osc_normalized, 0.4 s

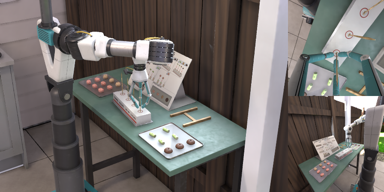R 319 -244 91, -1 0 -100, 99 -16 -1, 15, tips 0 -14 199, 12 7 200, -12 7 199. Base. Camera -902 -1849 1156, 55 71 -45, 79 -62 -1

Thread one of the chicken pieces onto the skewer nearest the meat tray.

[0.004, 0.003, 0.478, 0.000, 0.000, 0.000, 0.83, 0.000, 0.000, 0.000, 0.000, 0.000, 0.000, 0.000, 0.000, 0.000, 0.000, 0.000, 0.000]
